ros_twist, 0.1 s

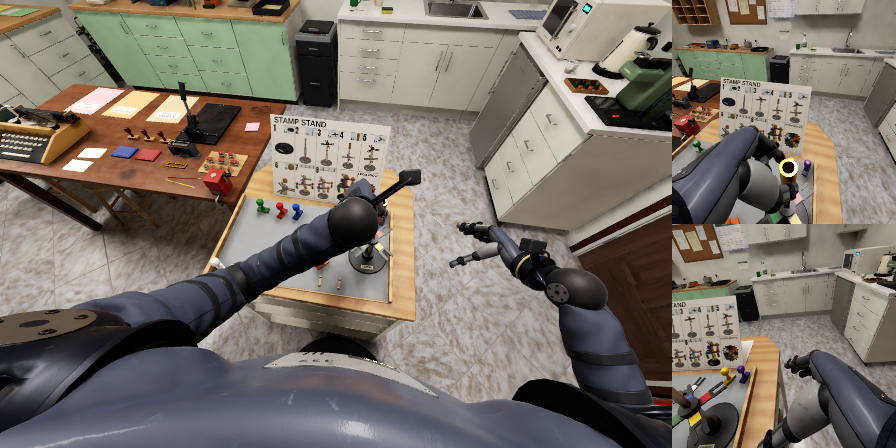R 425 -262 211, 21 63 -75, 95 -31 0, 96, tips 15 -12 123, 21 106 124, 4 106 125, -13 107 122, -28 104 102. L 455 -48 290, 29 -51 -81, -87 -50 0, 11, tips 16 -28 124, 16 -62 125, 7 -45 63, -10 -42 56, -22 -41 51. Base. Head 8 57. Camera 119 9 717, 54 8 -84, 14 -99 0

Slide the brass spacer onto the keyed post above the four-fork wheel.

right_twist: {linear: {x: 0.000, y: 0.000, z: 0.000}, angular: {x: 0.00, y: 0.00, z: 0.00}}
right_gripper: {position: 0.096}
right_thumb: {thumb_x: 0.000, thumb_y: 0.000, thumb_z: 0.000}
right_index: {index_x: 0.000, index_y: 0.000, index_z: 0.000}
right_middle: {middle_x: 0.000, middle_y: 0.000, middle_z: 0.000}
right_ring: {ring_x: 0.000, ring_y: 0.000, ring_z: 0.000}
right_little: {little_x: 0.000, little_y: 0.000, little_z: 0.000}
left_twist: {linear: {x: 0.001, y: -0.004, z: -0.023}, angular: {x: 0.00, y: 0.00, z: 0.00}}
left_gripper: {position: 0.000}
left_thumb: {thumb_x: 0.000, thumb_y: 0.000, thumb_z: 0.000}
left_index: {index_x: 0.000, index_y: 0.000, index_z: 0.000}
left_middle: {middle_x: 0.000, middle_y: 0.000, middle_z: 0.000}
left_ring: {ring_x: 0.000, ring_y: 0.000, ring_z: 0.000}
left_little: {little_x: 0.000, little_y: 0.000, little_z: 0.000}
cmd_vel: {linear: {x: 0.000, y: 0.000}, angular: {z: 0.00}}
head: {pan: 0.00, tilt: 0.00}
